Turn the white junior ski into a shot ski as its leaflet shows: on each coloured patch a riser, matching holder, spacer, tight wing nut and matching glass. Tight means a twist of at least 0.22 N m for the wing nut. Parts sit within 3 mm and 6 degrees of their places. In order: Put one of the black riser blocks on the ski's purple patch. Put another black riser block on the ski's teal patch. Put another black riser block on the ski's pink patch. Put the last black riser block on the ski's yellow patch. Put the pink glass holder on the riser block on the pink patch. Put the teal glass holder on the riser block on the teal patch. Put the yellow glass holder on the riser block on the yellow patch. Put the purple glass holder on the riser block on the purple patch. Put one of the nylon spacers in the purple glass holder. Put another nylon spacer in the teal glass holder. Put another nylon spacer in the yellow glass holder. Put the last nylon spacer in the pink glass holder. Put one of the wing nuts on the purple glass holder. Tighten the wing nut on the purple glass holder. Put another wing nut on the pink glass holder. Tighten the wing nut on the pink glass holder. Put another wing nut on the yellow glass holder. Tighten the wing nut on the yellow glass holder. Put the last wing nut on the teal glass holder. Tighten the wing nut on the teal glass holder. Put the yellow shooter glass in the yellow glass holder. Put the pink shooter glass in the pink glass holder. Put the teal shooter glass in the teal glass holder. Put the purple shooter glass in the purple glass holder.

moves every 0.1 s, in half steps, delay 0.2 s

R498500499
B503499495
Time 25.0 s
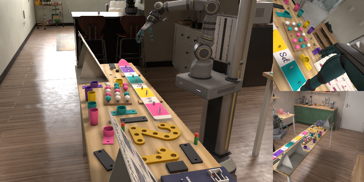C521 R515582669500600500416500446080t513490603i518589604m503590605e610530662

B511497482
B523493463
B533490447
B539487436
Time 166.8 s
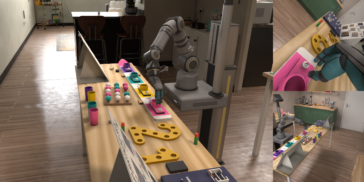C521 R525630549499600500516500401023t513521605i518557606m504557606e554553638

R376494576500546500500
R378498578500546500500
R380500580500546500500
R382500582500544500500
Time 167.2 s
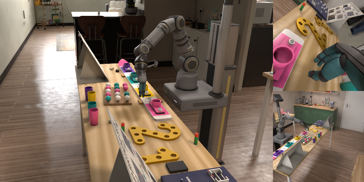C521 R506627561499600500492499400023t513521605i517558606m504557606e555552642

R382500586500544500500
R385500587500544500500
R387500591500546500500
R391500593500546500500
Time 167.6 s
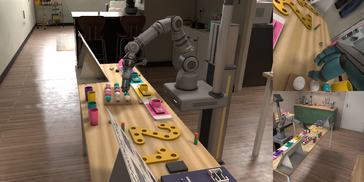C521 R487627574500600500467500406023t513521605i517558606m504557606e552553644

R393500595500546502500
R397500597500544502500
R397500601500546502500
R399500603500546500500
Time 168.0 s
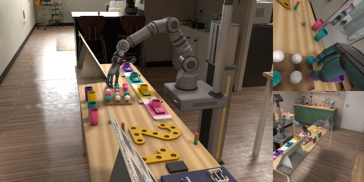C521 R469627589500600500444500417023t513521605i517558606m504557606e548555646

R401504605500546500500
R403508605500544502500e464528499
R409518599500542502500
R419526588500540502500
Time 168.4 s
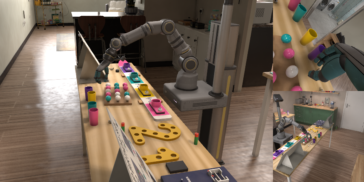C521 R453627605500600499425500434023t513521605i517558606m504557606e542559647

R436536568500534502500
R457544547500526502500
R477540525500516502500
R492528512
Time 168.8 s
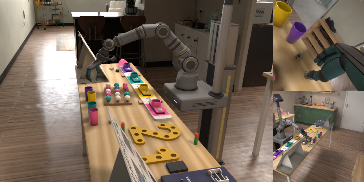C521 R439631621499600499412499453023t513521605i517558606m504557606e536564647

R498512504
hold
hold
R500514500
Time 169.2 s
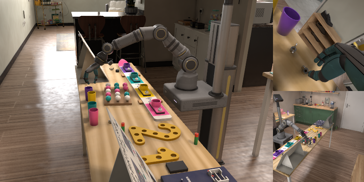C521 R436636624499600500409499459023t513521605i517558606m504557606e534566647

R500528500
R500544500
R500546500
R500542500
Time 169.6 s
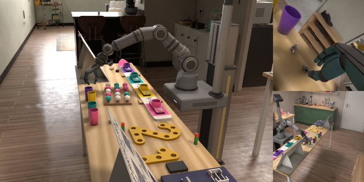C521 R436638624498600500409498459023t513521605i517558606m504557606e533567647

R500534500t500503500i500496500m500496500
R500522500t500506500i500494500m500494500
R500512500i500494500m500494500
Rt500505500i500494500m500494500
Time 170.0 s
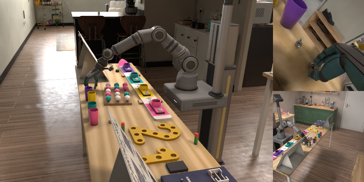C521 R436645624499600500409499459022t513522605i517557606m504557606e531569647

Rt500505500i500494500m500494500
Rt500501499i500498499m500499499
Rt500506498i500496498m500498498
Rt500510497i500494498m500498498
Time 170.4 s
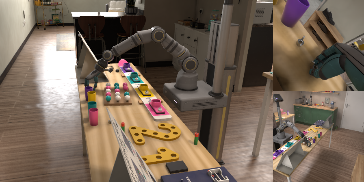C521 R436646624498600500409498459011t513526605i517551606m504550606e531569648

Rt501513496i500493497m500496498
R500486502
R500464502
R508436512500498500500i499493498m500495498
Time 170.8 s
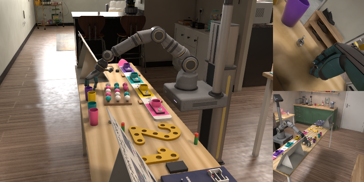C521 R436646624499600500409499459009t513528604i518550605m504550605e531569648

R521412525500496500500
R537408549500494500500
R556418570
R573440590500494498500
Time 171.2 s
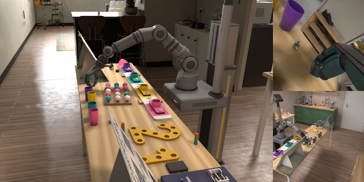C521 R437639625498600500409498458009t513528604i518550605m503550605e534566648

R583462602500494498500
R587480607500494498500
R587492611500494498500
R585498614500494498500
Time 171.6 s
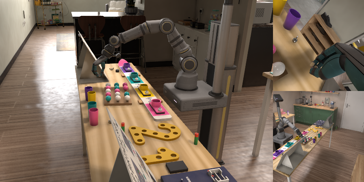C521 R448627638498600499410498456009t513528604i517550605m503550605e545557655

R582500618500494498500
R578500620500494500500
R572500622500494500500
R568500624500494498500
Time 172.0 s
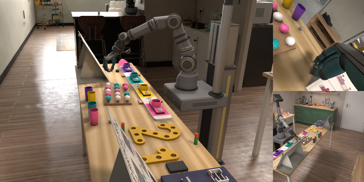C521 R462626655498600499412498453009t513528604i517550605m503550605e556551660

R562500628500494498500
R558500630500494498500
R554500632500494498500
R552502631500494500500
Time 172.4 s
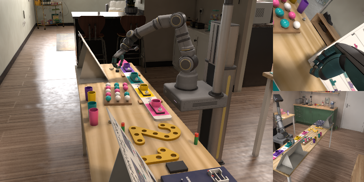C521 R473626675498600499414498450009t513528604i517550605m503550605e562550663

R548506631500494500500
R546514623500494500500
R541524613
R533534587500496498500
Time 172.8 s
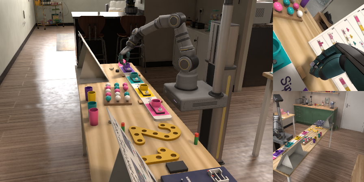C521 R482626696498600499415498447009t513528604i517550605m503550605e561551669

R520542557
R509540528
hold
hold
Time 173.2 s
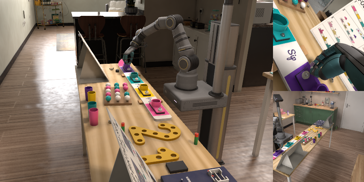C521 R489631712499600499417498445009t513528604i517550605m503550605e558555677

hold
hold
hold
R500500500
R500502500
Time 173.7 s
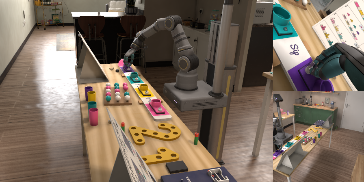C521 R489634713499600499417499445009t513528604i517550605m503550605e557556678

R500504500
R498508498498500500500
R498510498
R498510498
R498508500
R500506500
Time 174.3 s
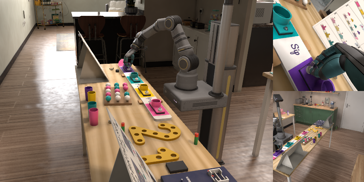C521 R489635713499600498417498444009t513528604i517550605m503550605e557556678

hold
R500502500
hold
Rt500510497
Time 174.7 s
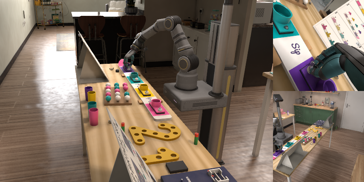C521 R489637713499600498417498444009t513528604i517550605m503550605e556557679

hold
R500500500500504500500
R500500500500524500500
R500498500500552500500
R498498500500584500500
R498500500502610500500
R500500502502624500500
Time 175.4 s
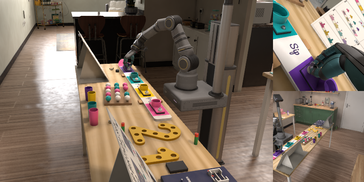C521 R489637713499600498411498454009t513528604i517550605m503550605e558555677

R500500502502626500500
R500500502502612500500
R500500502502594502500e502490448
R498500502502578502500
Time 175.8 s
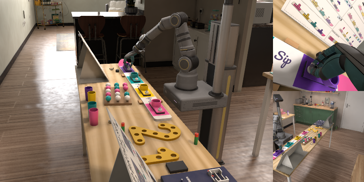C521 R489637713499600499401499516008t511528604i518549605m503550605e564550666

R498500502500572502500
R498502502500574500500t503510497
R498500502500578500500
R500500502502582500500
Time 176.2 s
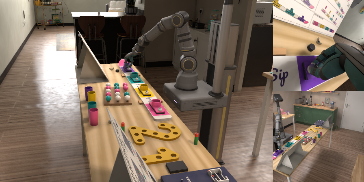C521 R489637713498600501420498560008t511528604i518550605m503550605e564548658

R500498504502596500500
R500498504502610500500
R500498502502592500500
R500500500502558500500i499492497m501497499
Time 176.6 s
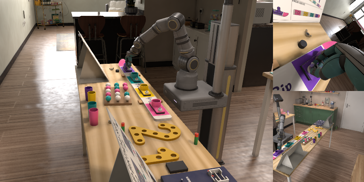C521 R489637713498600501454498589008t512528604i518550605m503550605e555552646

R500500500
hold
Rt503512497m500497499
hold
